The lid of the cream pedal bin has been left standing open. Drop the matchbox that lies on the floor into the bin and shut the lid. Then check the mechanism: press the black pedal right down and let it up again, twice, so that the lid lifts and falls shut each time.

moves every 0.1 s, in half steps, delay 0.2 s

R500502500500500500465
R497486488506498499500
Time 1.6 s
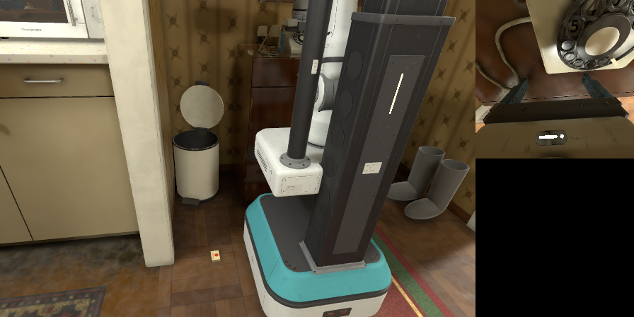C530 R565548579500600500599500517110e573463490

R491462469516496500500
R479456438520492500500
R471478413516488500500
R463506397508484499500
R462520391504482500500
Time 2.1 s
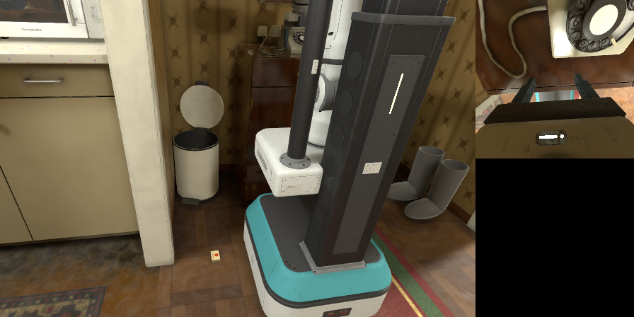C530 R561541568500599511598497522075e574460473

R459534394504478500500
R455546400504474500500
R452560409502470498500
R451570415498468496500
R449578421491468495500
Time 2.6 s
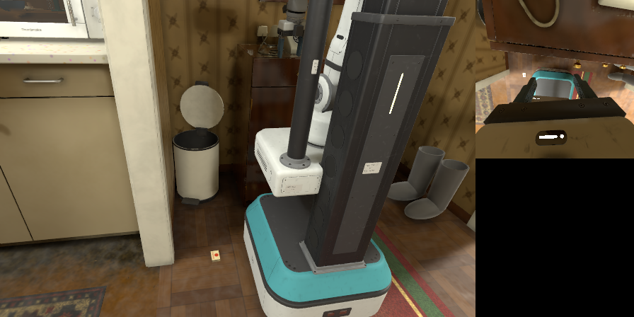C530 R550550542499599516591495541075e581461451

R448582427487466493500
R449586435483466490500
R451590437481466488500
R456592442480468484500
R458590446480470482500
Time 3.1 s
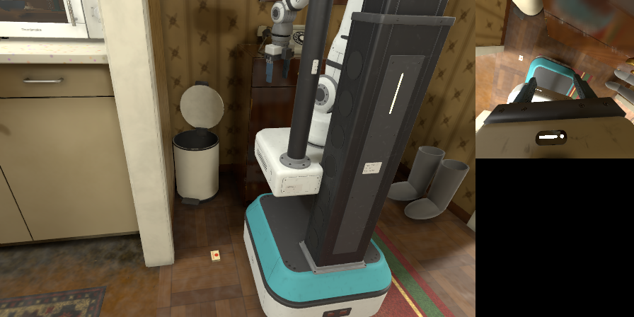C530 R537570524503600506575494566075e581460460

R459590450480470482500
R461592450478470480500
R461594450480470480500
R459596452482470480500
R459598452486470481500
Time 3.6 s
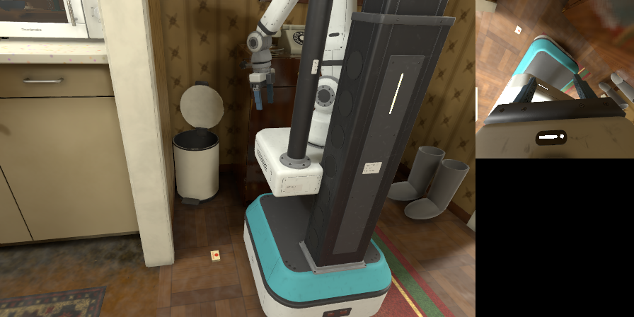C530 R527593511521597492554496584075e558462481

R457600452488470481500
R455600452490472485500
R453600455493472489500
R453598457495472490500
R451598457495472494500
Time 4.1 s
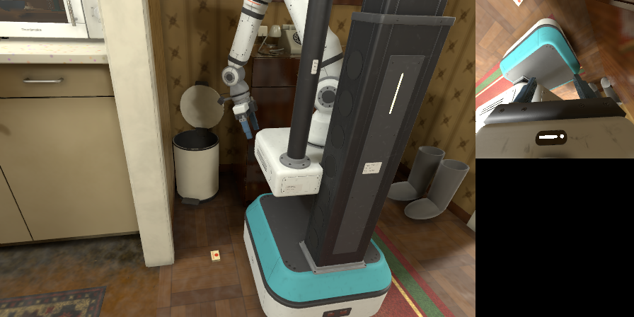C530 R516617499538592490530498595075e524478491

R449598455498474498500
R447600455498476500500
R445598456498476502500
R445598458499478506500
R443598456499478508500
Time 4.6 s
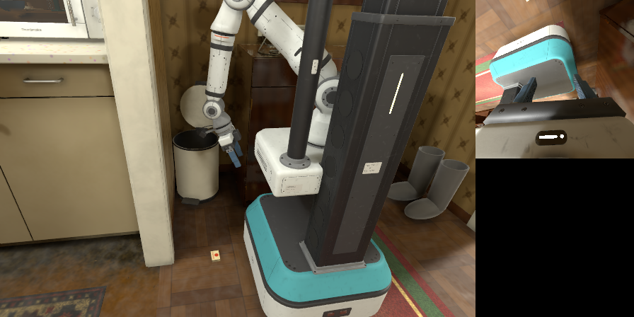C530 R503642488543590498507499600075e497499485

R443598456499480508500
R445598456499480510500
R449600457499482510500
R454606461499486510500
R458608466499488510500
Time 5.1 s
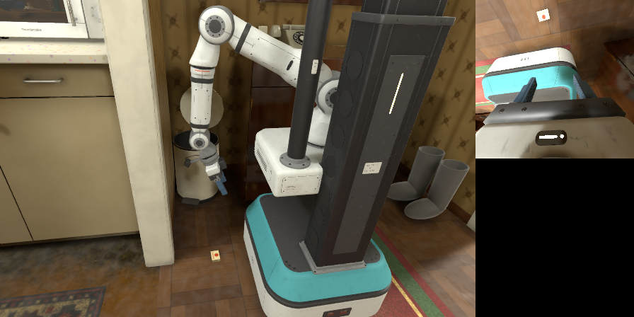C530 R489667477537593505489499599075e483522473

R465612470497488510500
R469614473497490510500
R478616480497492510500
R484616486497494510500
R491606493497496508500
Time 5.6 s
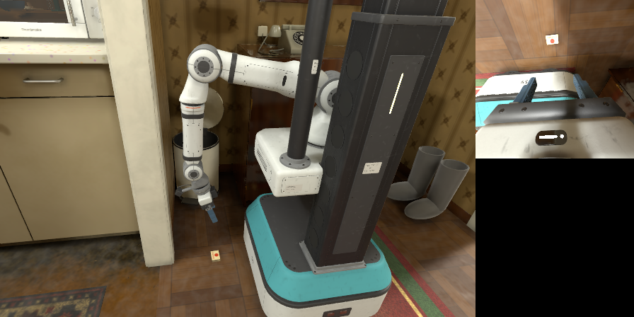C530 R480695469529595506479500598075e476548465

R496590496497500508500
R498558500499500506500
R500528500
hold
hold
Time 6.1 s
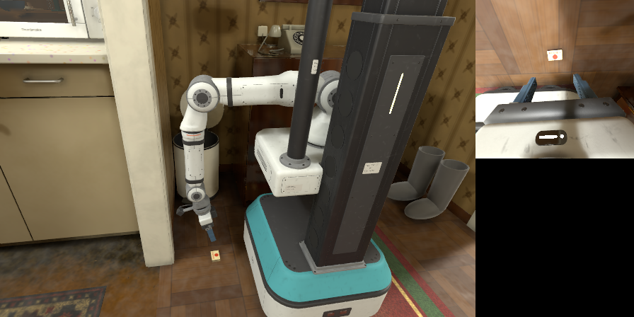C530 R479713468524597505478500597075e475565465

hold
R500506500
R500518500e500508500
R502534500e498524500
R502548502e498538500
R500556500e500548502
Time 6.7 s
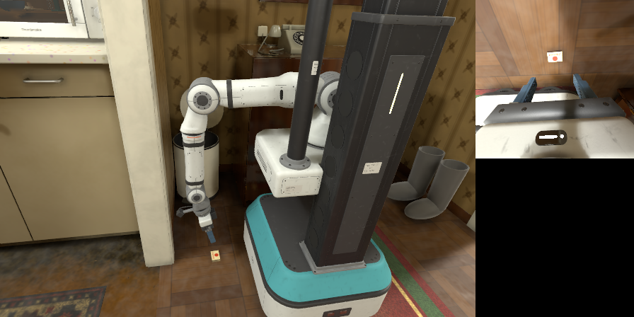C530 R479717468524597505478500597075e475568465

R498554500e500546500
R500550500e500542500
R500548500e500540500
R500542500e500534500
R500536500e498526500
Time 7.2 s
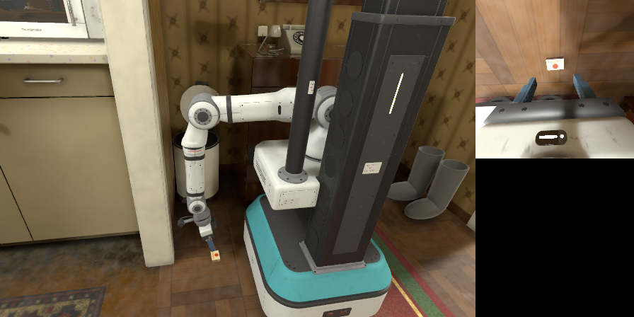C530 R479730468524597505478500597075e475581465

R500538500e498530500
R500544500e498536500
R500542500e498532500
R500528500
hold
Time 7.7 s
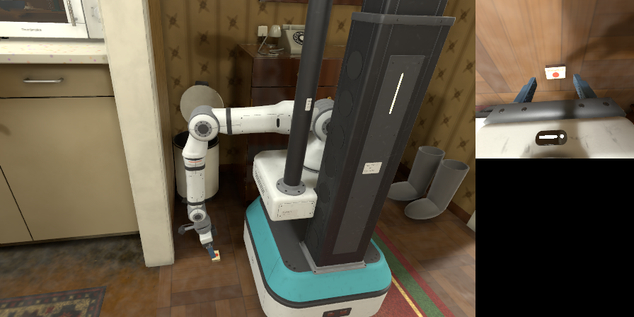C530 R479739468524597505478500597075e475591465

Re500494500
hold
hold
hold
R506522503
R515538506
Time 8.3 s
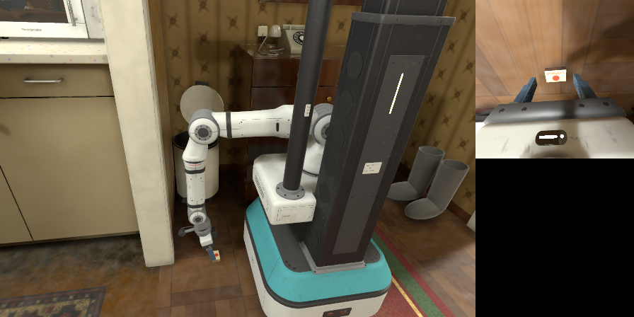C530 R479741468524597505478500597075e475592465

R519544508
R513534507
R508526503
R506518501
R502510500
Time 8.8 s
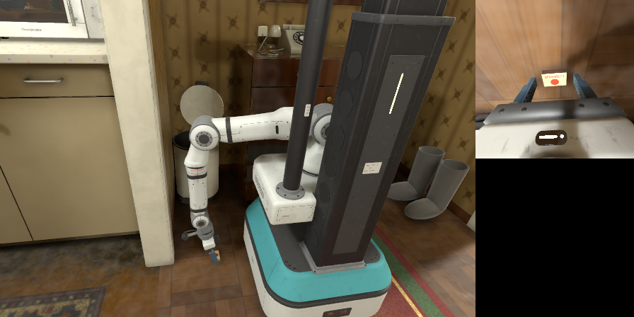C530 R483748470524597505478500597075e476600466

hold
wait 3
R500504500
hold
hold
hold
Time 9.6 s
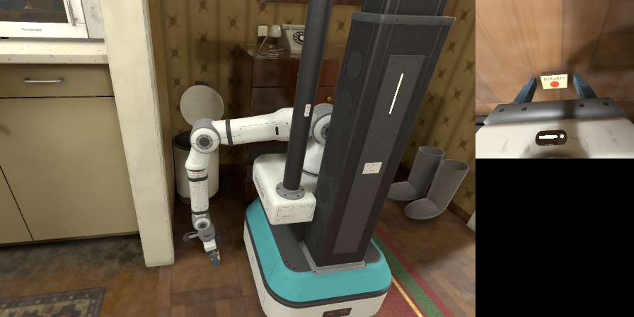C530 R483750470524597505478500597075e476601466

R500502500500500500470
hold
hold
hold
hold
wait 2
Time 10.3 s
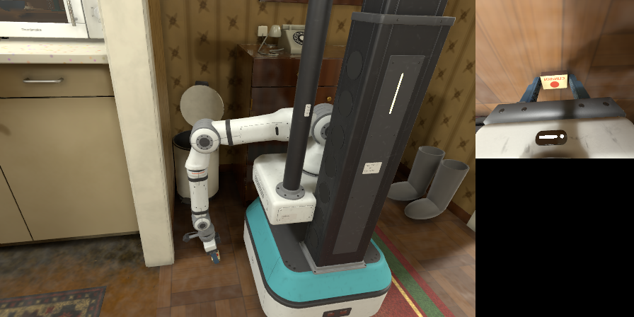C530 R483750470524597505478500597050e476601466

hold
R494484501500502502496
R486450499
R478416504502504502500
R475398515502508502500
R477390527502512504500
